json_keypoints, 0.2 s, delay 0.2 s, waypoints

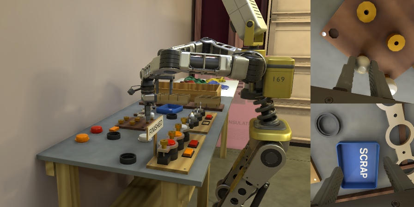R 498 -168 128, 0 0 -100, 100 -2 0, 68. L 508 84 46, 0 0 -100, 48 -87 0, 23. Base. Camera 65 1339 417, 30 -93 -22, -95 -31 0
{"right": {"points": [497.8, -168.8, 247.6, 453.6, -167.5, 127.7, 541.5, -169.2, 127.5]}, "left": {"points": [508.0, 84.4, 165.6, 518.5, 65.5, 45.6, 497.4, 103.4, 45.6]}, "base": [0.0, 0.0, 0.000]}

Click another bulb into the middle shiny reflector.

{"right": {"points": [497.2, -169.4, 247.6, 453.6, -167.5, 127.5, 541.5, -169.1, 127.7]}, "left": {"points": [478.1, 63.0, 196.9, 486.8, 49.3, 76.8, 470.2, 78.3, 77.0]}, "base": [0.2, 0.0, -0.001]}
